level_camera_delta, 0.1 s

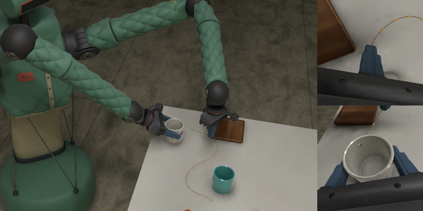R 111 1241 1400, 86 50 11, 12 0 -99, 74. L 251 1231 1363, 0 100 0, -74 0 -68, 0. Camera 2110, 2 62 78, 100 -3 0

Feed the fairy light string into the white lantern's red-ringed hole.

R500500500500500500490 L496500483500496500501
